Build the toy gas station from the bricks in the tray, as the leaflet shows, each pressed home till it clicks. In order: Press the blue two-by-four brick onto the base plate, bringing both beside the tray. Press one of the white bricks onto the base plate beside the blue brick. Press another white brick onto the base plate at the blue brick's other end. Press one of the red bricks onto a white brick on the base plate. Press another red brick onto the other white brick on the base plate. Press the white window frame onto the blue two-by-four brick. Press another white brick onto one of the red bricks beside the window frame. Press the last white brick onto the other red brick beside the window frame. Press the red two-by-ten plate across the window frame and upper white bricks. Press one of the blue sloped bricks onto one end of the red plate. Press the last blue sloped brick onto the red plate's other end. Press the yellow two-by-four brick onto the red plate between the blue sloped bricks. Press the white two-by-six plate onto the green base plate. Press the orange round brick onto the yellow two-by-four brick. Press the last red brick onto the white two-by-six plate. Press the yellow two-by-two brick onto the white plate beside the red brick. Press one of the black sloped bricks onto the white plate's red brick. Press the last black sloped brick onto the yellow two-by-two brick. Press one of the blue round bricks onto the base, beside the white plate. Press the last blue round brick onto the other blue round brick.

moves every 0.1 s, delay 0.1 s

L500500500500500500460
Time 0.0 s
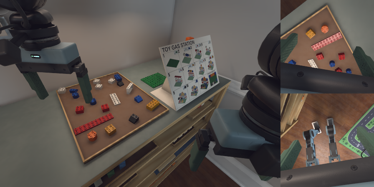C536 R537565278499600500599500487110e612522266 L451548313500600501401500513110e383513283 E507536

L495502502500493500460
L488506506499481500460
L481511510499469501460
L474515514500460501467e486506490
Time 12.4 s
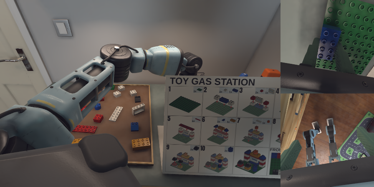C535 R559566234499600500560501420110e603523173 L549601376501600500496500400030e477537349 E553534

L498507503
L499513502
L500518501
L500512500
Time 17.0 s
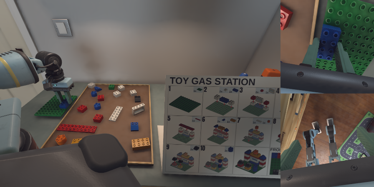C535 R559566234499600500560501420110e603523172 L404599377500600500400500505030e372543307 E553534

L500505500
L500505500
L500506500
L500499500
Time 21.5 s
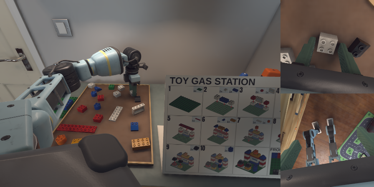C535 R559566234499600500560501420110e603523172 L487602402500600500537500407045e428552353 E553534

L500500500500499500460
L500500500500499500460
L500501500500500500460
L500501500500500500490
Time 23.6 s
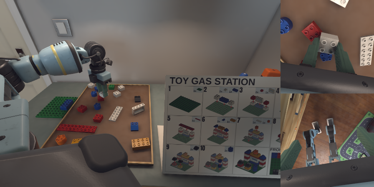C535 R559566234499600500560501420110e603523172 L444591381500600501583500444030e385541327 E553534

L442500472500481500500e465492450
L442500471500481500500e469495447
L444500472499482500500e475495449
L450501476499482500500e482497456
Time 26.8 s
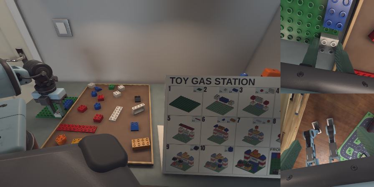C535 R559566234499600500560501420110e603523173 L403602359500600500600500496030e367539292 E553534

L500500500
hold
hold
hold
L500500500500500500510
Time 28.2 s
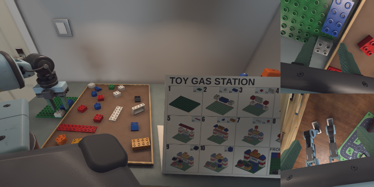C535 R559566234499600500560501420110e603523173 L406596369500600500598500520046e370537301 E553534

L514495553500475500500e522506550
L514497554500475501500
L514496554500475501500
L515496555501476501500
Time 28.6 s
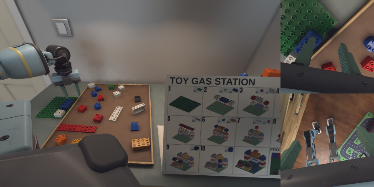C535 R559566234499600500560501420110e603523172 L412594392500600499584500555046e381540322 E553534

L514496555501476501500
L514496553501475501500
L513496550501475501500
L511497542501480501500
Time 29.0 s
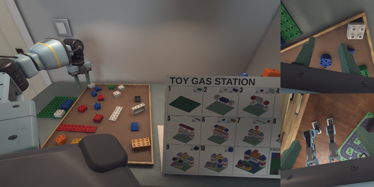C535 R559566234499600500560501420110e603523172 L418592414500600499558500581046e400545340 E553534

L508498532501486501500
L504499519501493501500
hold
hold
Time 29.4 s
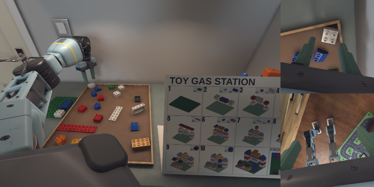C535 R559566234499600500560501420110e603523172 L421592423500600499547501588046e412547347 E553534

hold
L500509502501499500500
L500519504
L500521503
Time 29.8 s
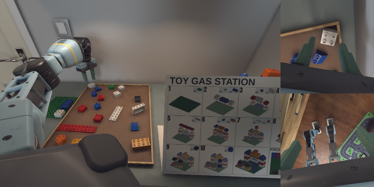C535 R559566234499600500560501420110e603523172 L421596424500600500546500589046e412548348 E553534

L500518501
L500511500
L500505500
hold
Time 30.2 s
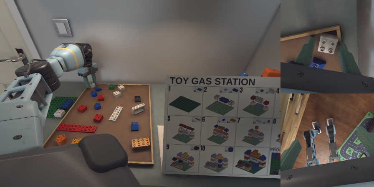C535 R559566234499600500560501420110e603523172 L421601424500600500546500589046e412549347 E553534

hold
L500500500500500501460
L500500500500500501460
L500500500500500500461
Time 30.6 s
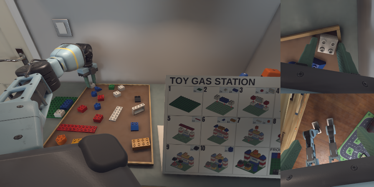C535 R559566234499600500560501420110e603523172 L421601424499600500546500589031e412549347 E553534

hold
hold
hold
L499488499
L497476495500502500500
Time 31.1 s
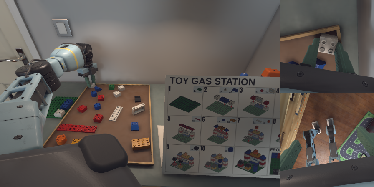C535 R559566234499600500560501420110e603523172 L421599424500600500546500589030e412549347 E553534

L491476482500511500500
L484482468499520500500
L479489456499532499500e448485464
L476495448499543499500e447484455
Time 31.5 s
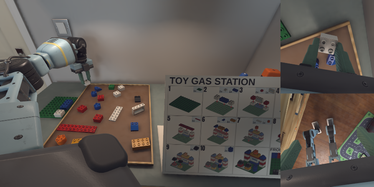C535 R559566234499600500560501420110e603523172 L415591412499600501570500572030e396543337 E553534

L477501449498548499500e456487456
L479503456498549499500e467491462
L486505469499542499500e478495472
L492508481499531499500e487499482
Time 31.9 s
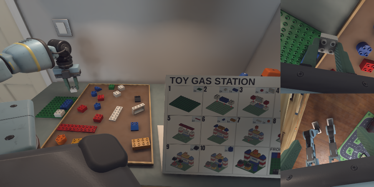C535 R559565234499600500560501420110e603523172 L406592394500600501599500512030e381539321 E553534

L496507491499518500500
hold
hold
L500505500500501500500
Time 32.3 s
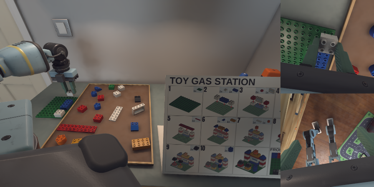C535 R559566234499600500560501420110e603523172 L405593392500600500600500496030e379539319 E553534

L500510500500502500500
L500514500
L500514500
L500510500
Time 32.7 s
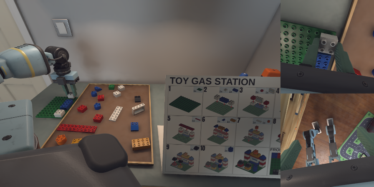C535 R559566234499600500560501420110e603523172 L405599392500600500600500494030e379539319 E553534

L500506500
L500504500
L500504500
L500504501
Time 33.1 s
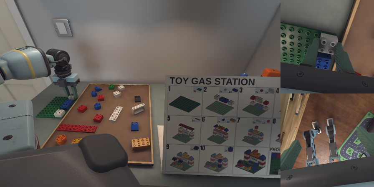C535 R559566234499600500560501420110e603523173 L405600392500600501600500494030e379540319 E553534

L500504502
L501505501
L501506498
L499507498
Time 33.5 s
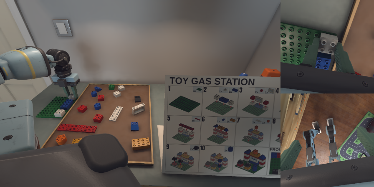C535 R559566234499600500560501420110e603523173 L405600392500600501600500494030e379539319 E553534

L497509498
L498513499
L499516500
L500513500
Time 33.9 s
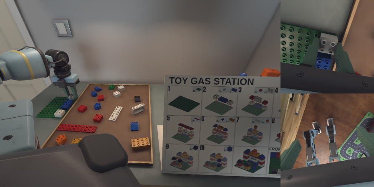C535 R559566235499600500560501420110e603523173 L405600392501600503600499494030e379539319 E553534

L500508500
L500504501
hold
hold
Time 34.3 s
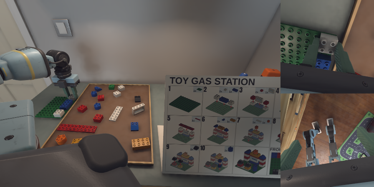C535 R559566234499600500560501420110e603523173 L405601392500600501600500494030e379539319 E553534

L500501501500500500500
hold
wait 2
L500500500
hold
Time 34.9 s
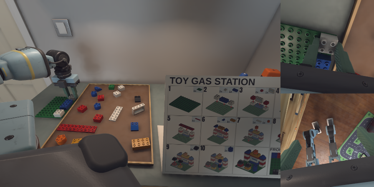C535 R559566234499600500560501420110e603523172 L405601392500600501600500494030e379539319 E553534

hold
hold
hold
L500500500500500500510
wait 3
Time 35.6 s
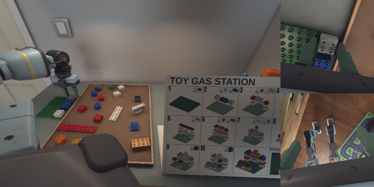C535 R559566234499600500560501420110e603523172 L405601392500600501600500494040e379539319 E553534

L502495498500502500500
L504487495499506501500
L513484485499510501505
L526486472500513500500
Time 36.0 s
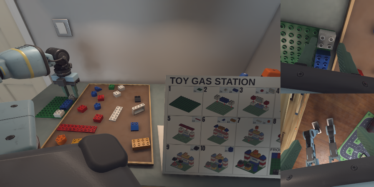C535 R559566234499600500560500420110e603523172 L408597389500600500599500485045e378538317 E553534

L534490462500514500500e490498483
L537492458499515500500e492500486
L534494463499513499500e495500491
L528495470499510499500
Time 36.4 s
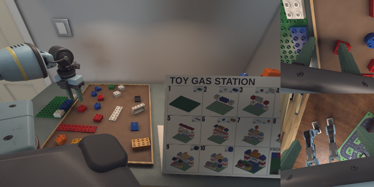C535 R559566234499600500560501420110e603523172 L422593372499600501594501465045e375537312 E553534

L518497480499506499500
L508499491499503500500
L502500498
hold
